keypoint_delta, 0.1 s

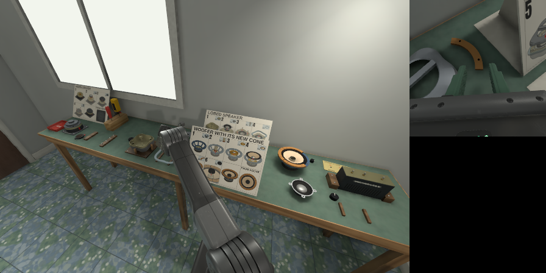R -101 694 911, 60 64 47, 61 0 -79, 37. Base. Camera 758, 0 59 81, 100 0 0

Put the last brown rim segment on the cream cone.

R504505503501499500501499500 B500500500
